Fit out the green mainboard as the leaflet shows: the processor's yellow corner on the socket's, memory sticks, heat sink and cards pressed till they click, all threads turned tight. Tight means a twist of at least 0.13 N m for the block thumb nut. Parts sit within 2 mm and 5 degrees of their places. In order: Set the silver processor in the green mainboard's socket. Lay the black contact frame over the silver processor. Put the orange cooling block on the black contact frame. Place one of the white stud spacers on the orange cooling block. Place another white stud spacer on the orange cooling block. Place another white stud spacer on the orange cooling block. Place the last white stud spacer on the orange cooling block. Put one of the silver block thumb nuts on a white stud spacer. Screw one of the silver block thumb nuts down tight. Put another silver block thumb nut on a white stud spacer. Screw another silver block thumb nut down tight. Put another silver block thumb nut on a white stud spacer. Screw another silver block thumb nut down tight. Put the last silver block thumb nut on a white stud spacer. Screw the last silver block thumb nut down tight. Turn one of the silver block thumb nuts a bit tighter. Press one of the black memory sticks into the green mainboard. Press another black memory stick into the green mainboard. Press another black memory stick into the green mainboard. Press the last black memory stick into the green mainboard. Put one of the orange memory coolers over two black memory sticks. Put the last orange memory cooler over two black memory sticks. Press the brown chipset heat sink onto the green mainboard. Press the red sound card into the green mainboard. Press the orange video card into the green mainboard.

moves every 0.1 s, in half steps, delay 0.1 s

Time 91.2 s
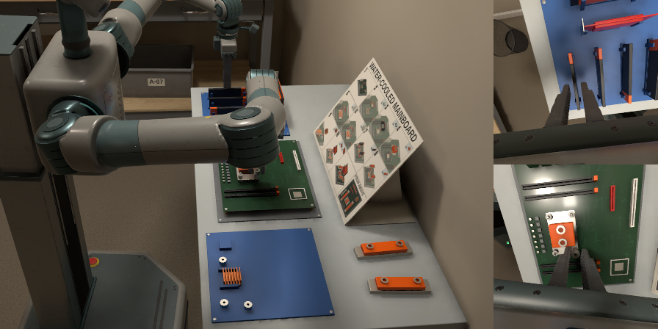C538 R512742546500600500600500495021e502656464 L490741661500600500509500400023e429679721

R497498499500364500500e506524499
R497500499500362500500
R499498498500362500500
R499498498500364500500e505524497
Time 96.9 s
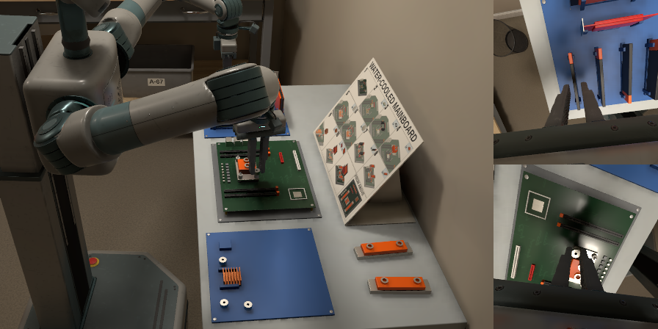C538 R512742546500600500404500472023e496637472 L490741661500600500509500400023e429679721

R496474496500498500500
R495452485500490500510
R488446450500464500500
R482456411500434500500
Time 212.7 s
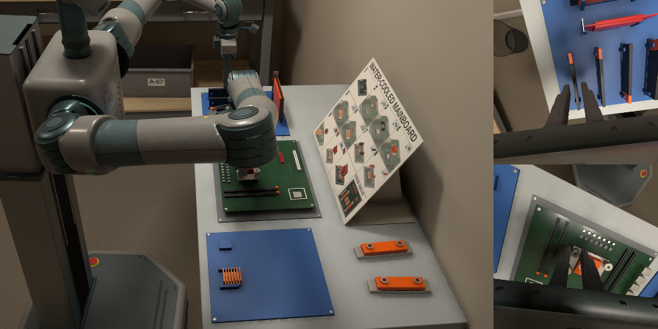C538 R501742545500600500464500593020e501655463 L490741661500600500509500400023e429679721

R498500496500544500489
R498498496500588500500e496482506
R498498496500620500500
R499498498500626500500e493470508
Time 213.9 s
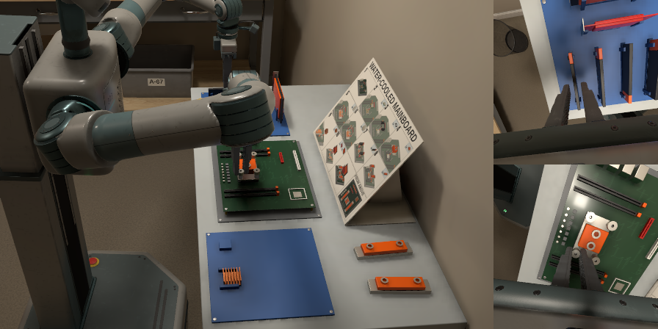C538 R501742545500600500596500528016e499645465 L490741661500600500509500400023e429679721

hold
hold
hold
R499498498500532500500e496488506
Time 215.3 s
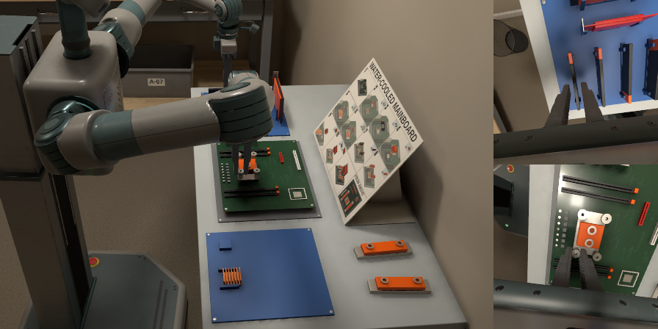C538 R501742545500600500599500511016e498644466 L490741661500600500509500400023e429679721

R499498498500572500500
R499498498500598500500e493474513
R499498498500598500500
R499498498500570500500
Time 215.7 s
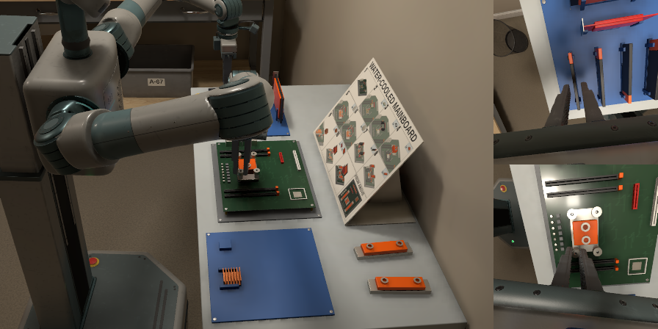C538 R501742545500600500598500479016e498642467 L490741661500600500509500400023e429679721

hold
hold
hold
hold
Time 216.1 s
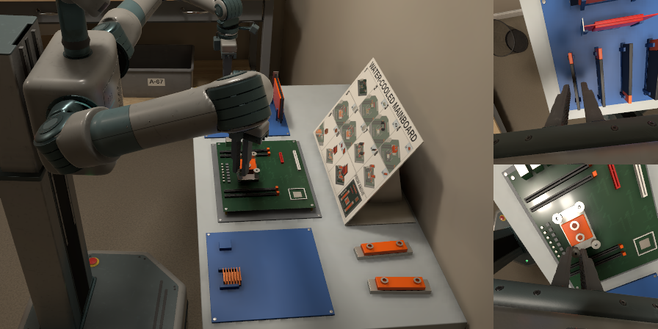C538 R501742545499600500587500451016e497639468 L490742661500600500509500400023e429679721

R499498498501504497510
R499498498501504497505
R496498497500502500500
hold
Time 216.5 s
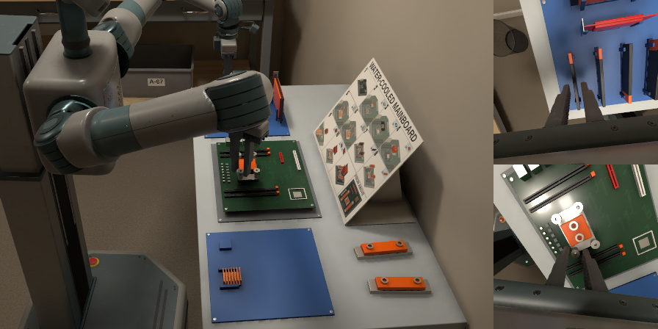C538 R501742545500600500587500450021e497639468 L490741661500600500509500400023e429679721

R497488499500498500500
R499468498
R506458499502480499500
R518462500500448500503
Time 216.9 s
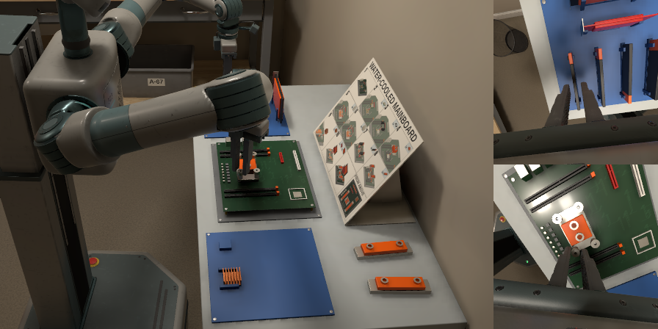C538 R501740545500600500587500450021e496638468 L490742661500600500509500400023e429679721

R530478501500420500500e507522492
R537494502500404500500e515534495
R537504502502402499500e517540498
R533506503502404499500
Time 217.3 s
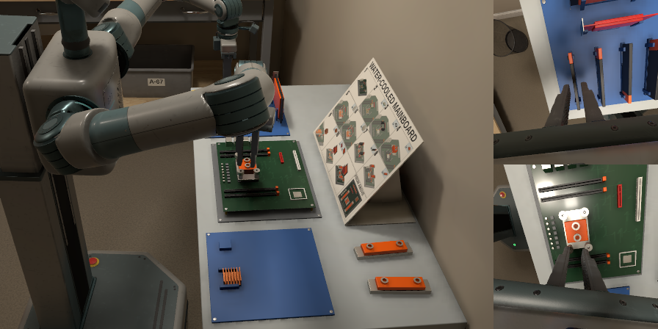C538 R506736546500600500599500488024e496640466 L490742661500600500509500400023e429679721

R528510502502420499500
R521510501500440500500
R513510498499464498500
hold
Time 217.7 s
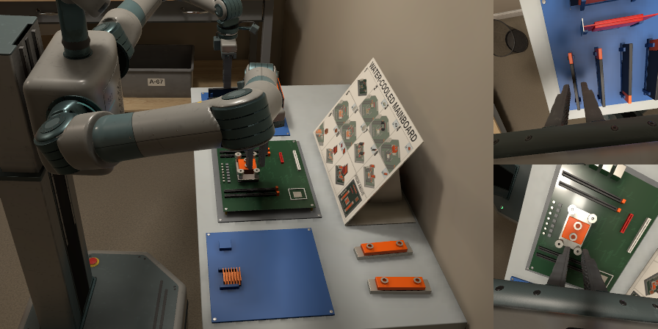C538 R511737546499600501593500537024e499647465 L490741661500600500509500400023e429679721

hold
hold
R497506499500498500500
R497514499
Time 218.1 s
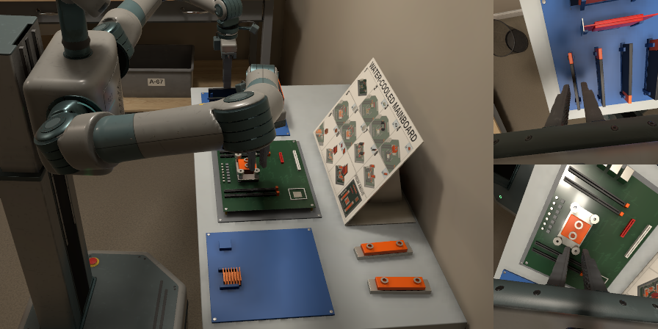C538 R512738546500600500590500544024e500648465 L490741661500600500509500400023e429679721

R497520499
R499520498502498499500
R499514498
R499506498500498500500
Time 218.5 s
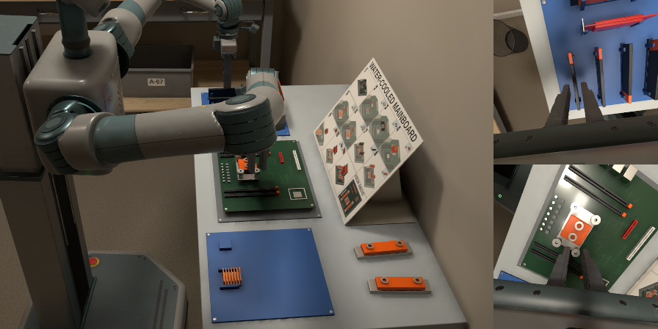C538 R512741546500600501589500545024e500650465 L490742661500600500509500400023e429679721

R497500499
hold
hold
R499498498500542500485e497488504
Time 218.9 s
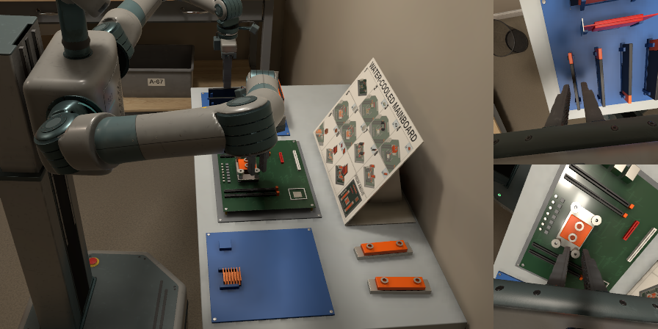C538 R512742547500600500589500546024e501651465 L490741661500600500509500400023e429679721

R498498496500584500500
R499498498502614499500
R499498498502622499500e491470513
R499498498500624500500
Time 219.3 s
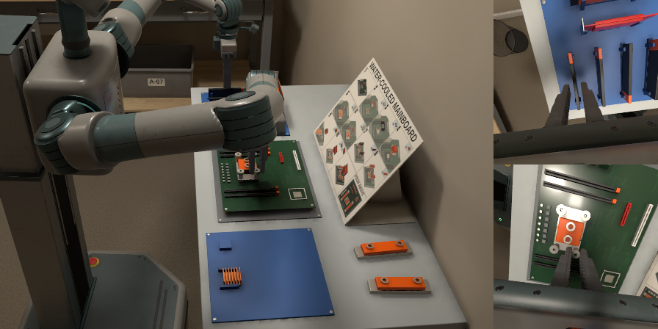C538 R512742547500600501600500509017e500648466 L489741661500600500509500400023e429679721

R499498498499624498500
R499498498499624498500e490466521
R498498496500624500500
R498498496500624500500e489462526
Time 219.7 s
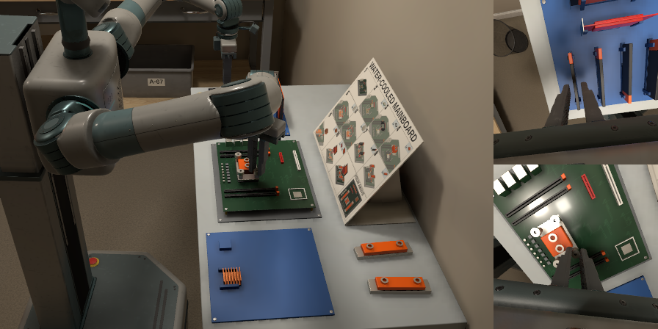C538 R512742547500600501579500439017e498642469 L490741661500600500509500400023e429679721

R498498496500624500500
R496498497500624500500
R497498499500624500500
R497498499500624500500e486462534
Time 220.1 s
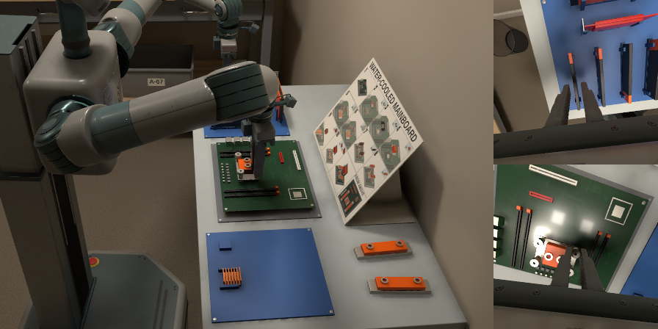C538 R512742546501600500515500401017e496635472 L490741661500600500509500400023e429679721

R497498499500620500500
R497498499500598500500
R499498498500480500500
hold
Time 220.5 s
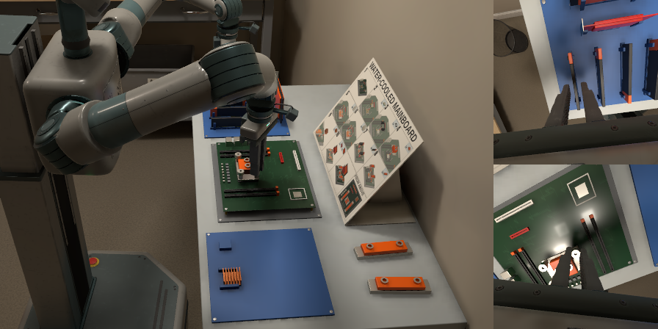C538 R512742546500600500448500415017e493629477 L489741661500600500509500400023e429679721

hold
hold
hold
R499498498501532497500
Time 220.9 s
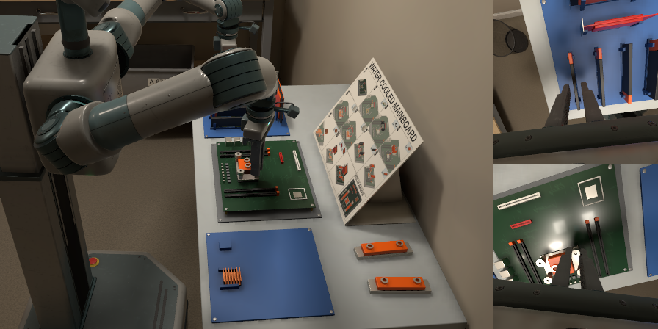C538 R512742546500600500468500405016e494631475 L490741661500600500509500400023e429679721

R499498498499562498500e490478521
R499498498500560500500
R499498498500534500500
hold
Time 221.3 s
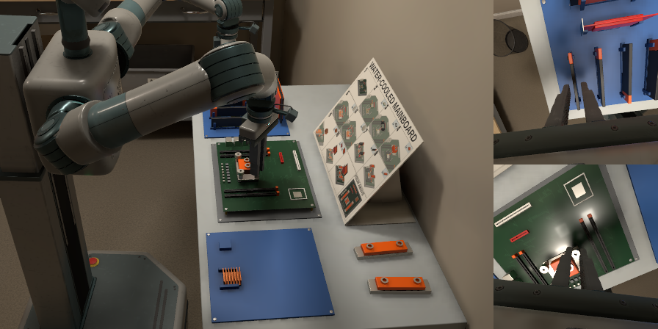C538 R512742546500600500446500416016e493629477 L490742661500600500509500400023e429679721

hold
hold
R499498498500528500500
R499498498500550500500
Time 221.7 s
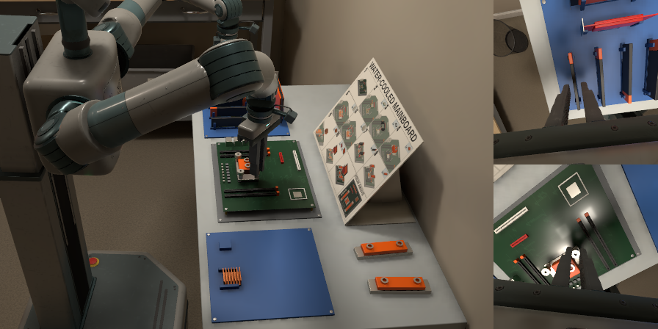C538 R512742546500600500442500419016e493628478 L490741661500600500509500400023e429679721

R499498498500548500500
hold
hold
hold
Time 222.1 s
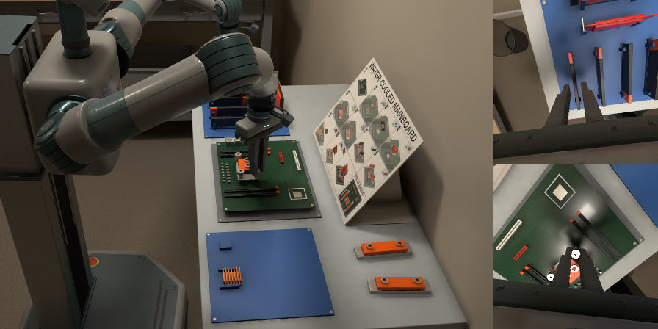C538 R512742546500600500425500434016e492626479 L490741661500600500509500400023e429679721

hold
R499498498499502498510 L499506498
R499498498499502498505 L500514500
L503520501
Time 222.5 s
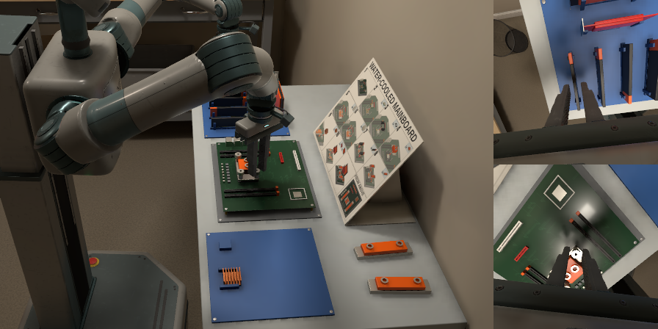C538 R512742546500600499424500435026e492626480 L490742661500600500509500400023e429679721

L503522501
L502522499
L499522498
L500514500
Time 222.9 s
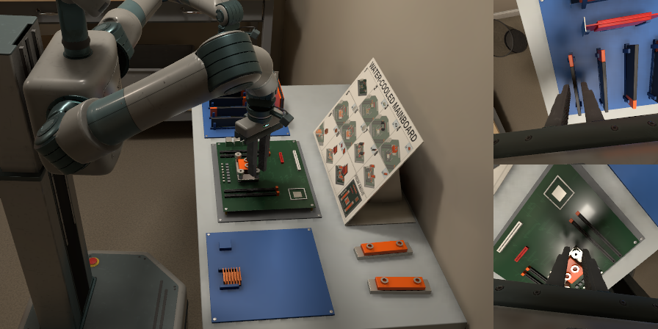C538 R512742546501600499424500435021e492626480 L490746662499600500509500400023e429680721

R497498499
hold
L496498497500498500477
hold
